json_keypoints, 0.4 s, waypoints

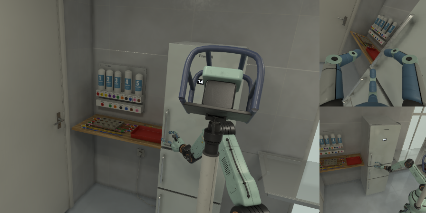R 737 196 241, 88 47 0, 47 -88 2, 63, tips 0 -39 147, 34 19 147, -34 20 147. Base. Camera -666 479 925, 94 -14 -31, -13 -99 7
{"arm": {"points": [630.8, 140.2, 240.9, 717.5, 232.9, 240.1, 756.3, 159.7, 241.8], "thumb": [0.0, -39.1, 146.7], "index": [34.2, 19.2, 146.9], "middle": [-34.5, 20.4, 147.2]}, "base": [0.0, 0.0, 0.000]}

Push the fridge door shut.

{"arm": {"points": [578.2, 151.0, 240.6, 664.6, 244.0, 239.7, 703.6, 171.0, 241.4], "thumb": [0.0, -39.2, 146.7], "index": [34.2, 19.1, 147.0], "middle": [-34.8, 21.0, 147.1]}, "base": [0.2, 0.1, 0.000]}
